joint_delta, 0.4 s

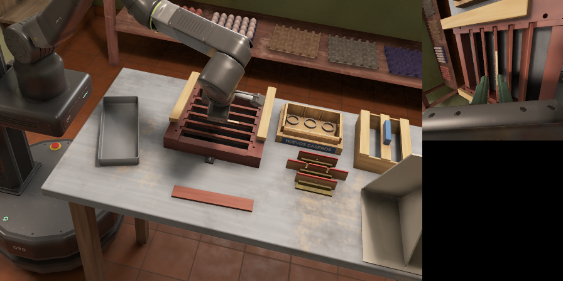R joints 20 53 41 32 98 -20, 666 -159 90, 0 57 -82, 2 -82 -57, 16. Torso joints 347. Base. Camera 766 -1039 808, -10 72 -69, 98 21 8

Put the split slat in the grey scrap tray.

R502503534508466501500 B500500500
